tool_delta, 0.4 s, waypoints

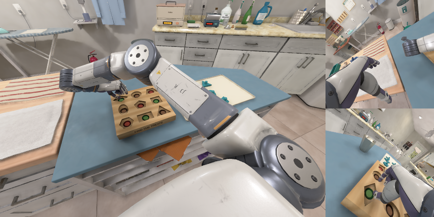R -220 383 460, 27 95 17, 80 -32 51, 18, tips 15 23 124, 15 70 125, 7 43 74, -10 40 66, -21 39 60. L -438 139 203, 0 100 0, 54 0 -84, 96, tips 15 12 123, 21 -106 124, 4 -106 125, -13 -107 122, -28 -104 102. Base. Camera 1392, 0 73 68, 100 0 0

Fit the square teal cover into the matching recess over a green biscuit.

R495500495500500500499t500501500i500500500m500500500r500500500l500500500 L501501500 B500500500
